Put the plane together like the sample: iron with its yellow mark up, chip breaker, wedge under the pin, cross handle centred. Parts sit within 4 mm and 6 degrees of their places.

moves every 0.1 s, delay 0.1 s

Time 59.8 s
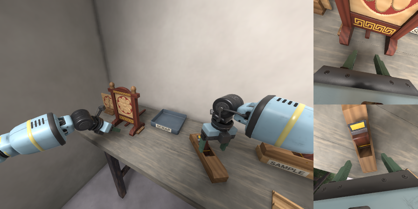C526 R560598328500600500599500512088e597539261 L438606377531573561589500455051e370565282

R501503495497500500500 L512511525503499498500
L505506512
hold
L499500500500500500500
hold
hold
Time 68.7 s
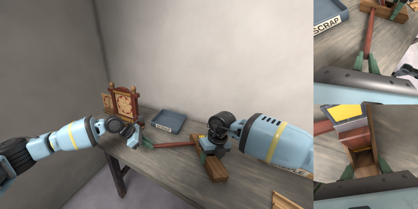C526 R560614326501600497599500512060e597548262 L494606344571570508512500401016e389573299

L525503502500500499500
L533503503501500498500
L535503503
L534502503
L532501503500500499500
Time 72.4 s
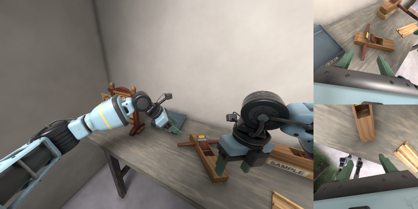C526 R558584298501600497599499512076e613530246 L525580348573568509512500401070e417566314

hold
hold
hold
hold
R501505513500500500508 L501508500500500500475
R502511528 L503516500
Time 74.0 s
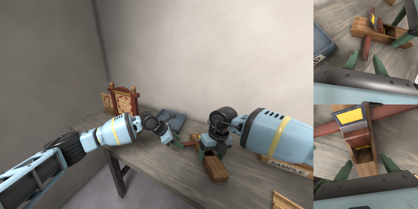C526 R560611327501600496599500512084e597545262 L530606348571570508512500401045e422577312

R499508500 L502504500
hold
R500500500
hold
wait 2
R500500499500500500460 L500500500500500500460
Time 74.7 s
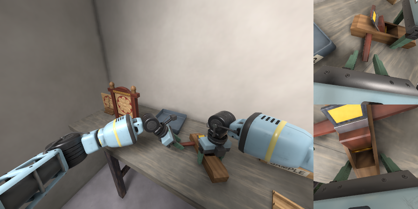C526 R560614327501600496599500512084e597547262 L531608349571570508512500401045e423579311

R500500499500500500460 L500500500500500500460
R500500500500500500460 L500500500500500500464
R500500501500500500460
R500500500500500500490
R500500500500500500490
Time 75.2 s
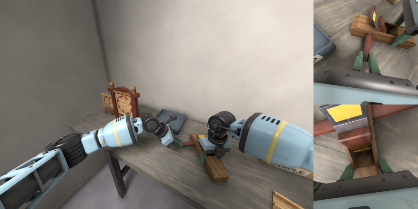C526 R560614327501600496599500512060e597547262 L531608349571570508512500401017e423579311

R500500500500500500490 L499500500
L497500500
L496500500
hold
hold
hold
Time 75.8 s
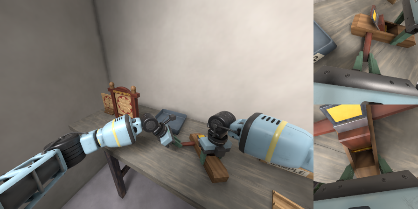C526 R560614327501600496599500512060e597547262 L530608348571570508512500401017e422579311

R500500500500500500516 L500500500500500500540
L500500500500500500540
L500500500500500500540
L500500500500500500529
hold
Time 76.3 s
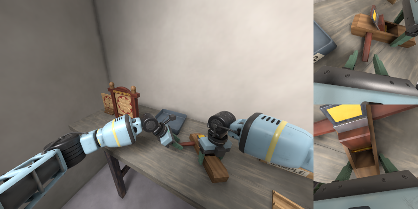C526 R560614327501600496599500512076e597547262 L530608348571570508512500401057e422579311

hold
R500494500 L499497500e498494501
R500485501 L497491500e496492501
R499476500 L494485500
R499471499 L492483499
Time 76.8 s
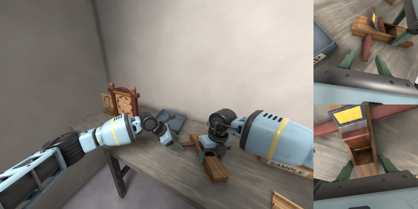C526 R560609327501600496599500512076e597545262 L529605349571570508512500401060e420577312

R499469490 L493480499
R498471477 L493477499
R498473466 L495473500
R497475461 L498469500
R497476459 L500468500
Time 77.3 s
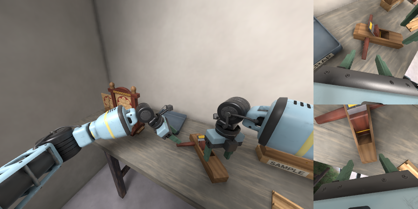C526 R559595316501600497599500512076e603538257 L526594348571570508512500401060e418573312

R497477460 L500471500
R497480465 L500476500
R497484472e511488485 L500482500
R498490483 L500489500e500491502
R499496493
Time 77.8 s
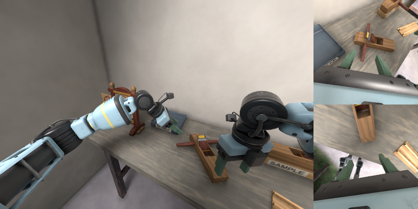C526 R558584298501600497599500512076e613530247 L526580348571570508512500401060e419566314

L500499501
hold
hold
hold
hold
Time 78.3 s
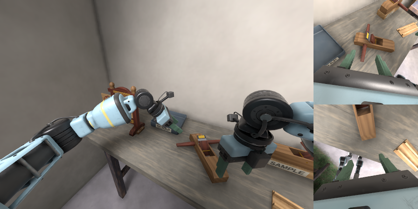C526 R558584297501600496599500512076e613529246 L526580348571570508512500401060e419565315

hold
hold
hold
hold
hold
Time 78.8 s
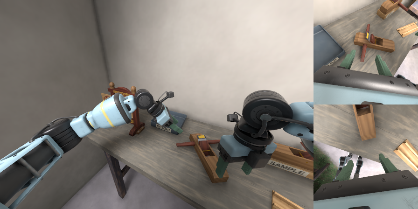C526 R558584297501600496599500512076e613529246 L526580348571570508512500401060e419565315

done
